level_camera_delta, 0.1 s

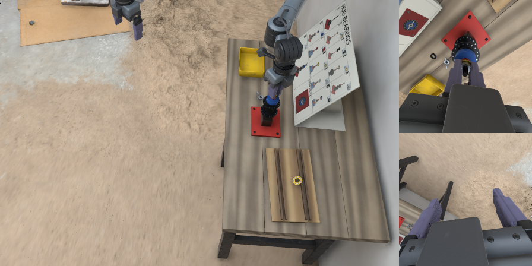R -197 1056 1097, 0 100 0, -72 0 70, 94. L 311 1146 905, 0 100 0, -82 0 -57, 16. Base. Camera 2153, 4 84 54, 100 -5 0

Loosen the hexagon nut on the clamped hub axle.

R500500500 L500500500500447500484 B500500500
